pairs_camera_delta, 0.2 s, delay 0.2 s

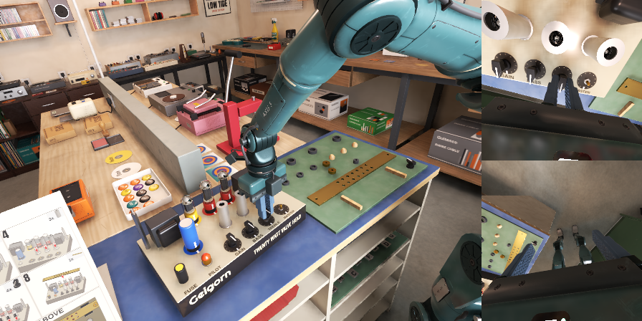R 741 -313 772, 12 85 52, 97 1 -24, 110. L 62 125 656, 12 85 52, 76 -41 50, 14. Base. Camera 542, -12 -85 -52

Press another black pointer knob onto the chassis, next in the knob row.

R: position x=+0 y=+0 z=+0 | L: position x=+1 y=+9 z=+6 rotation rx=-0.1 ry=+0.2 rz=-0.4 grip=-8 | base forward=+0 left=+0 turn_left=+0.0
